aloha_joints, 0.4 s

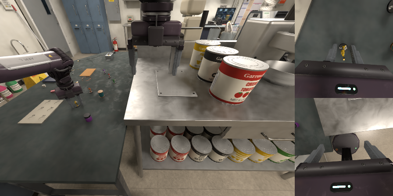R joints 170 -6 -143 82 -28 87 -171, 443 2 301, 0 0 -100, 0 -100 0, 110. L joints -56 143 30 61 -70 41 143, 581 442 15, 0 0 -100, 58 -82 -1, 36. Torso joints 518. Base. Camera 141 7 440, 77 4 -63, 5 -100 0
[-0.972, 2.502, 0.529, 1.065, -1.225, 0.713, 2.488, 0.33, 2.972, -0.098, -2.501, 1.423, -0.483, 1.517, -2.978, 1.00, 0.518, 0.000, 0.000, 0.000]

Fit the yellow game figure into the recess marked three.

[-0.984, 2.497, 0.533, 1.068, -1.212, 0.704, 2.494, 0.33, 2.969, -0.100, -2.502, 1.419, -0.482, 1.518, -2.978, 1.00, 0.518, 0.000, 0.000, 0.000]
